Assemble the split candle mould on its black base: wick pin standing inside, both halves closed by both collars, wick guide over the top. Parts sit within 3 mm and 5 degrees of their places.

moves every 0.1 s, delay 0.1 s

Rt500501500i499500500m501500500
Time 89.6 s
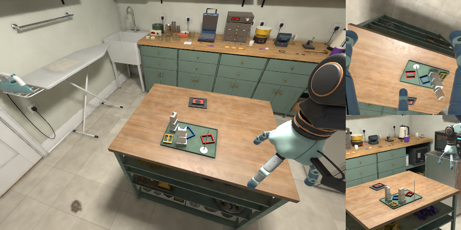C543 R563584298500600500412500547142t500418647i571541647m429541647e549503214 E527543

Rt500512500i490494500m510494500
R500499500
R500498500t500510499i491495499m509495499
Rt500507499i491495499m509495499
Rt500506500i490495500m510495500
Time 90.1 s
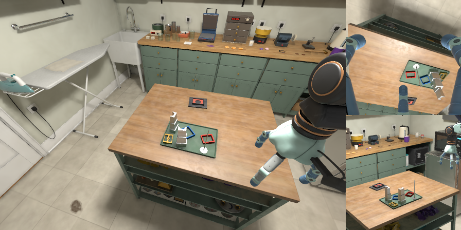C543 R563584298500600500412500547123t500430647i560535647m440535647e549503214 E527543

Rt500505500i490494500m510494500
Rt500506500i489494500m511494500
Rt500507500i490494500m510494500
R500501500t500508500i490494500m510494500
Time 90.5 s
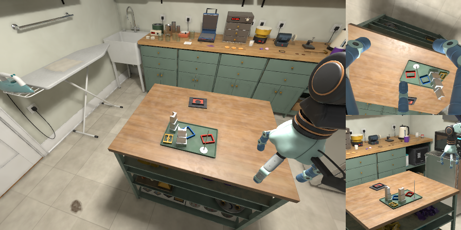C543 R563584298500600500412500547100t500438646i548528647m452528647e549503214 E527543

Rt500509500i490494500m510494500
R500501500t500509500i490494500m510494500e500491502
Rt500509500i490494500m510494500e500484504
Rt500511500i490494500m510494500e500480505
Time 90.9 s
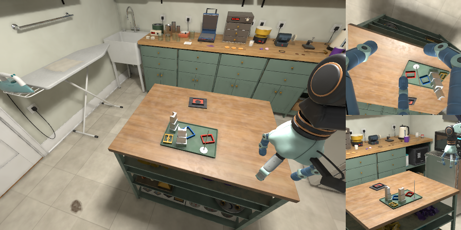C543 R563585298500600500412500547074t500449646i536521647m464521647e550503215 E527543

Rt500512500i489494500m511494500e500483506
R500500499t500512500i489494500m511494500e500485504
R499499499t500512500i495497500m505497500e500489503
Rt500512500i496497500m504497500e500494502
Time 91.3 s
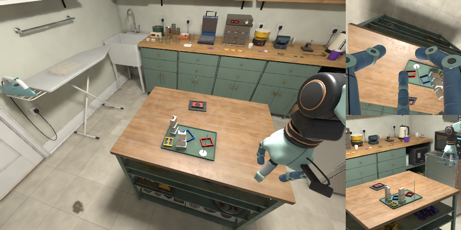C543 R563592299500600500412500547046t500463647i524514647m476514647e550503217 E527543

Rt500506500i499499500m501499500
Rt500506497i488493495m512493495
Rt500505500i499499500m501499500
Rt500509497i490494495m510494495
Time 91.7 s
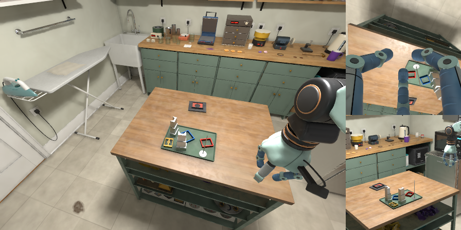C543 R563594299500600500412500547031t500473646i519511646m481511646e550503218 E527543

R501500501t500517493i481489489m519489489
R499502505t500501500i498499500m502499500
R496504511500501500500t500494504i511506505m489506505
R492508521500503500500
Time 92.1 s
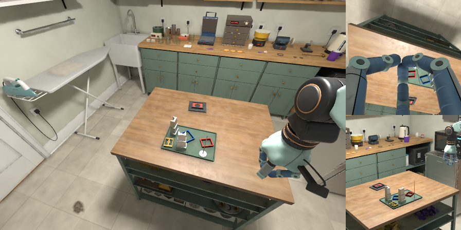C543 R563594300500600500412500547002t500487641i507503640m493503640e550503219 E527543

R488512533500504500500
R485515541500505500500
R483518546500506500500
R482519548501506500500
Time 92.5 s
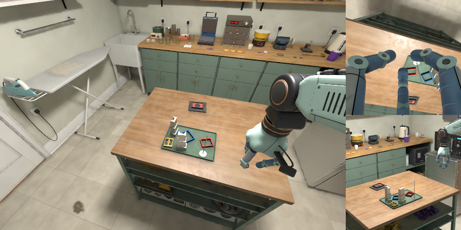C543 R558599313500600499414501552029t500478647i520511646m480511646e551505232 E527543

R481519548501506500500
R482518548501506501500
R482518549501506501500
R482519550501506500500
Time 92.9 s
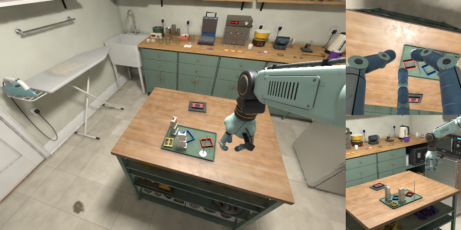C543 R551607333500600499420501559029t500477647i520511646m480511646e550512253 E527543

R482519549501506500500
R483517545501505500500
R485515540501505500500
R489515531501504500500
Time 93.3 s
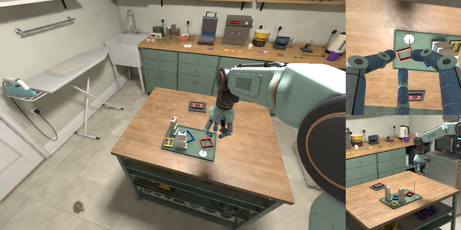C543 R543615354500600499425501566029t500477647i520511646m480511646e547524273 E527543

R493515519502503500500
R497510508
hold
hold
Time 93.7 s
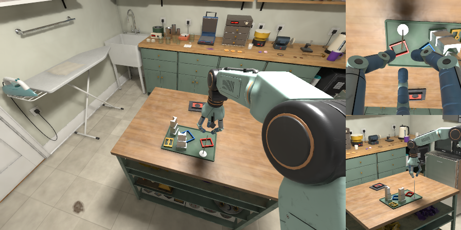C543 R540621363500600500428501569029t500477647i520511646m480511646e545532281 E527543

hold
R501501500
R501508499
R501516497
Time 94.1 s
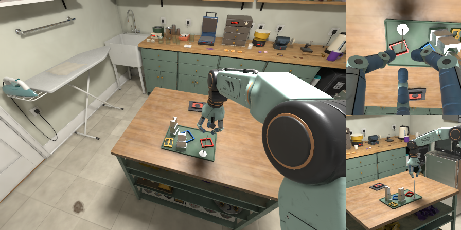C543 R540621364500600500428500569029t500477647i520511646m480511646e545532281 E527543

R501526498
R501534499t500506500i496498500m504498500
R501538500
R500536500t500506500i496498500m504498500
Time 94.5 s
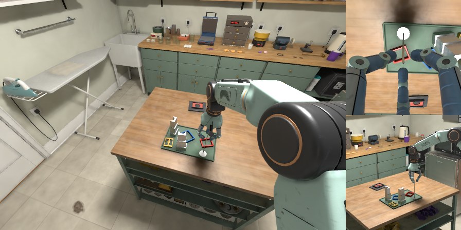C543 R540634363500600500428500569025t500480647i518510646m481510646e545534283 E527543

R500529500t500506500i496498500m504498500
R500520500t500505500i496498500m504498500
R500511499t500506500i496498500m504498500
Rt500506500i496498500m504498500
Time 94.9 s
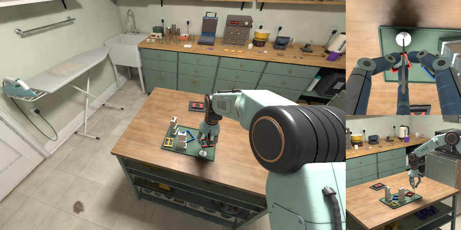C543 R540645363500600500428500569013t500488647i514508647m486508647e545539287 E527543

Rt500506500i496498500m504498500
Rt500506500i496498500m504498500
Ri496498500m504498500
Ri495498500m505498500
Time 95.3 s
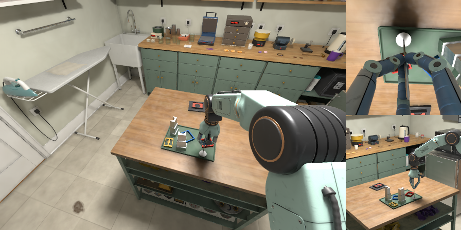C543 R540645363500600500428500569002t500494647i510506647m490506647e545539287 E527543

Ri497498500m505497500
Rt500503498i497498498m503498498
hold
hold
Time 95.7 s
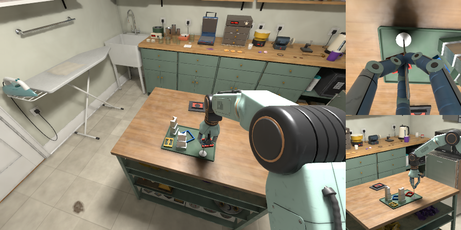C543 R540645363500600500428500569000t500496647i509504647m492504647e545539287 E527543

Ri497499498m502500498
hold
hold
Rt500501500i499500500m502499500
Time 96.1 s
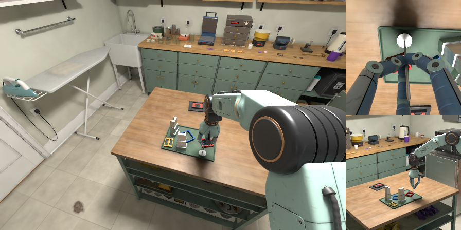C543 R540645363500600500428500569000t500497646i508504646m491505646e545539287 E527543

Rt500499500i500500501m500499500
Rt500497500i502501500m498501500
Rt500495500i504502500m496502500
Rt500489500i507505499m493505500
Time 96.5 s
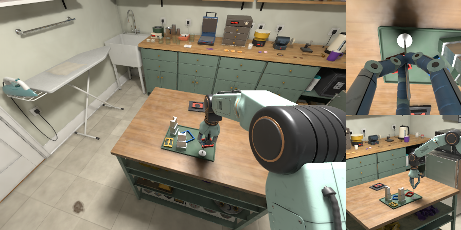C543 R540645363500600500428500569002t500495646i510505647m490505647e545539287 E527543

Ri505504500m495503500
Rt500493500i502502500m499501500
hold
Rt500505500i496498500m505498500
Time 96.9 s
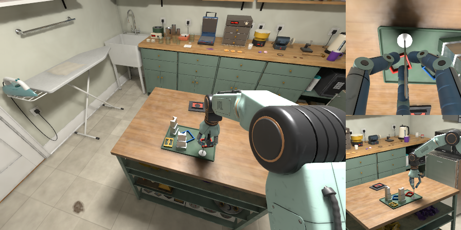C543 R540645363500600500428500569016t500485646i515508647m485508647e545539287 E527543

Rt500505500i496497500m505498500
Rt500505500i495497500m505497500
Rt500505500i495497500m505497500
Ri495497500m505497500
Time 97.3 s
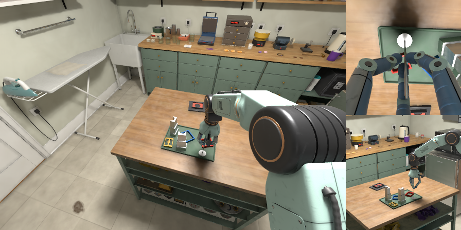C543 R540645363500600500428500569006t500490646i510506647m491506647e545539287 E527543

Rt500505500i495497499m505497499
Rt500501499i497499498m503498498
Ri497499498m503498498
Rm503499498
